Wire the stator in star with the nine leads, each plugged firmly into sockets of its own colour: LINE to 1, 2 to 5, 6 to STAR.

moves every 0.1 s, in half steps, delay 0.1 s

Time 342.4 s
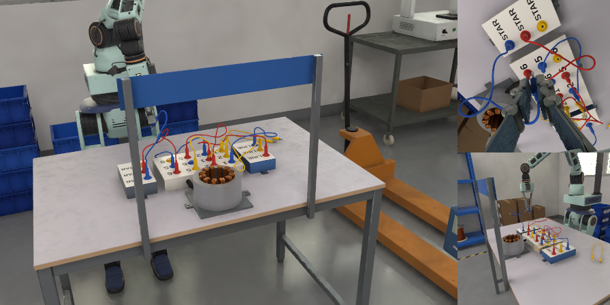C525 R440629608525597502485502599011e420515680

R566518529509486453500e468512458
R554536522507488461500
R535562514507492474500
R519576508505496487500
R507564504501498494500
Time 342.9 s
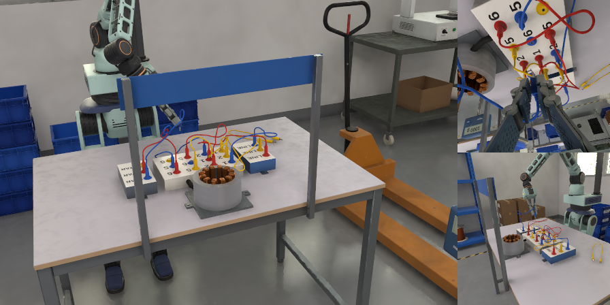C525 R454639614555583513475501597011e416523668

R501540503499500497500
R499518502
hold
hold
hold
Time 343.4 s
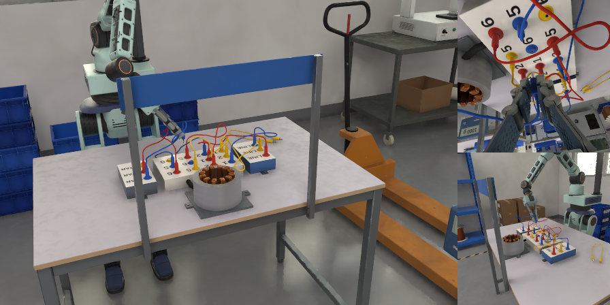C525 R455647614557581513475502597011e416526665

hold
hold
hold
hold
hold
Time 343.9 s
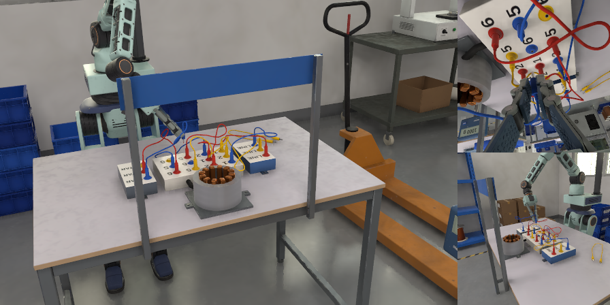C525 R455647614557581513475502597011e416526665

hold
hold
hold
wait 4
R505514503503500499500
R512528507504500500500e515522490
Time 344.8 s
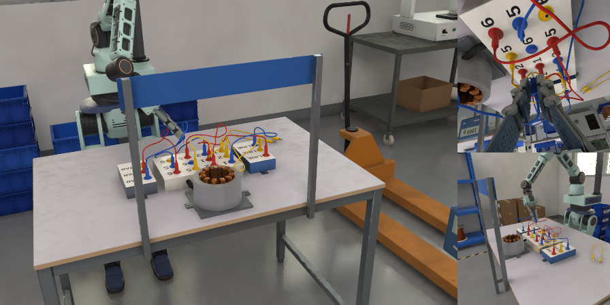C525 R455648615557581514474501597011e416527664

R520540509503500499500e520526488
R521548511
R516552509
R510550503
R504538500
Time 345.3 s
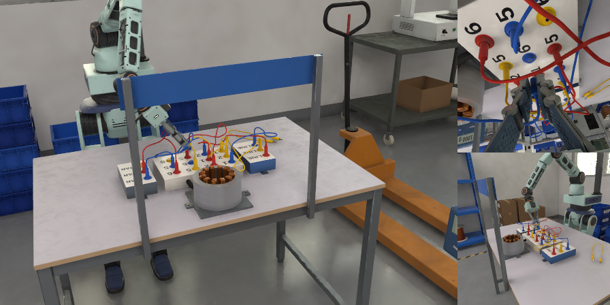C525 R460661617557581515474500597011e420535660

R502524501
R500516500
R500512500
R500510500
R499510502
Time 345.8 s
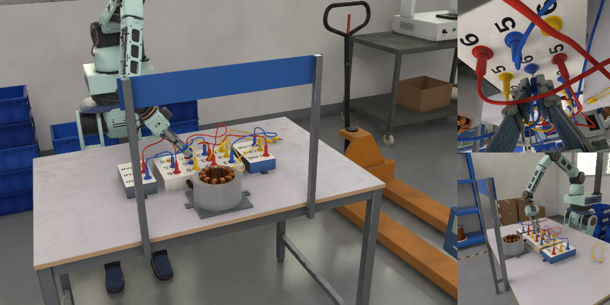C525 R460666617557581515474500597011e420538658

hold
hold
hold
hold
hold
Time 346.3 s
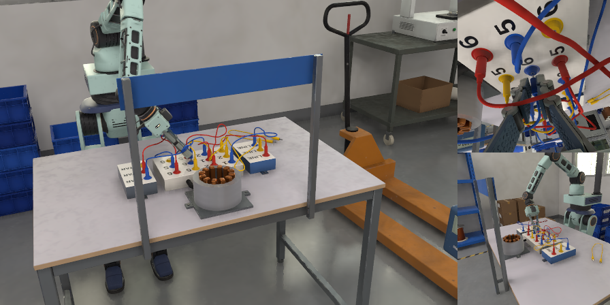C525 R460666617557581515475500597011e420538658

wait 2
R500510500
R498518499
R498522499
R497526501
R497526501
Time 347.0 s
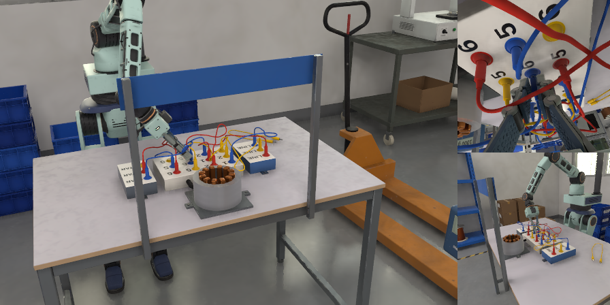C525 R460668617559580515474501597011e420540656

R497530501
R498526499e515514501
R500514500
R500504500
R500496500
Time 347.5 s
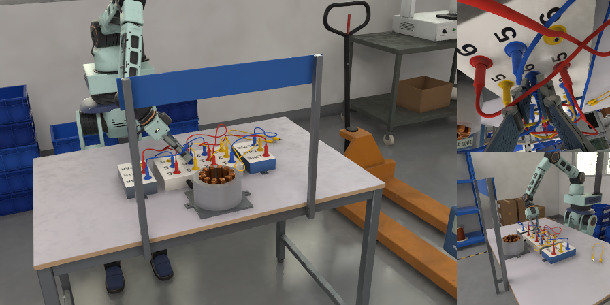C525 R460669617558580515475500597011e421541656

R500494500
hold
R500494500
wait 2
R500496500
R500500500501500498510
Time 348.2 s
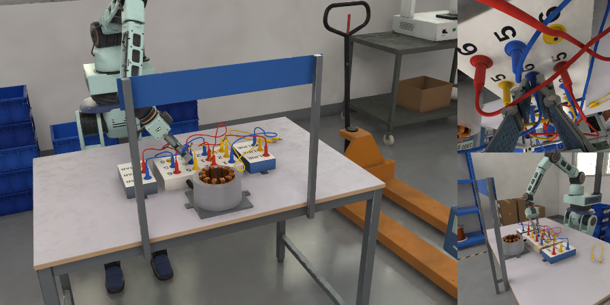C525 R460669617557581515475500597011e421541657

R500500500501500498509
hold
hold
R498500499500500500504
R494494499
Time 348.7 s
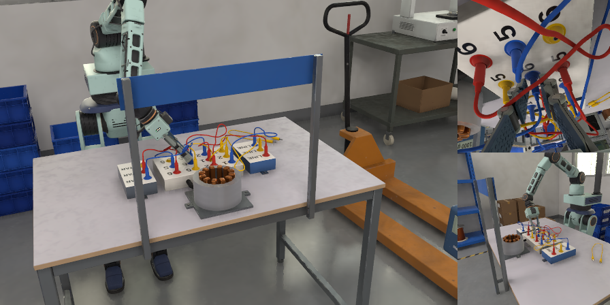C525 R460669617557581515475500597020e421541657

R488484498
R478468495
R468452492
R458432489
R457426488e481456524
